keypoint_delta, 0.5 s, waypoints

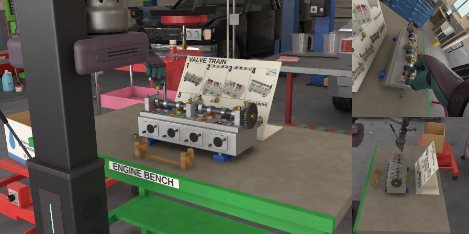R -77 308 1541, 0 100 0, 62 0 -79, 1, tips 16 36 124, 16 60 125, 7 45 63, -10 43 56, -22 42 51. Base. Camera 499, -1 27 96, 100 3 0

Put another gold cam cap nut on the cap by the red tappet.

R499506501503500496497500504t501510497i501490497m500500500r500500500l501499501 B500500500
